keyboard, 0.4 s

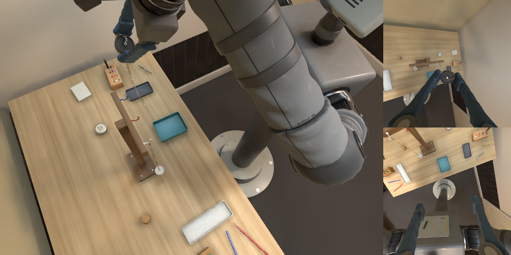R 72 451 545, 0 100 0, -34 0 94, 124. L -114 337 330, -48 84 27, -17 -39 90, 35. Camera 1043, 2 91 42, 100 -3 0

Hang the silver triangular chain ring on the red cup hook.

L> a19 f10 s17 x6
